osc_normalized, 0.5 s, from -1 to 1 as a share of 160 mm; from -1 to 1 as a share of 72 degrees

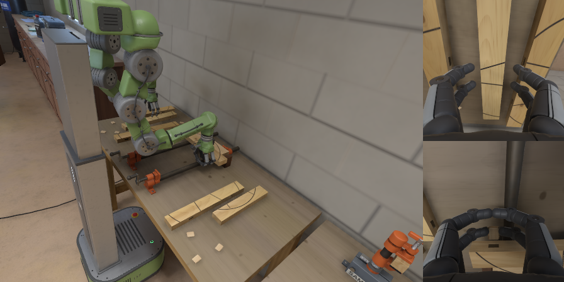R 381 -243 66, 0 0 -100, -1 100 0, 0, tips 18 -8 130, 18 5 130, -18 16 131, -18 -16 131. L 409 397 74, 0 0 -100, -8 100 0, 68, tips 18 42 147, 18 -42 147, -18 -42 147, -18 42 147. Base. Camera -280 -978 807, 59 62 -52, 77 -63 13

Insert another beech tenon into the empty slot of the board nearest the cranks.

[0.132, -0.012, -0.001, 0.000, 0.000, 0.000, 1.00, 0.000, 0.000, 0.000, 0.000, 0.000, 0.000, 0.000, 0.000, 0.000, 0.000, 0.000, 0.000, -0.014, -0.014, -0.171, 0.000, 0.000, 0.000, -0.08, 0.000, 0.000, 0.000, 0.000, 0.000, 0.000, 0.000, 0.000, 0.000, 0.000, 0.000, 0.000, 0.000, 0.000, 0.000]
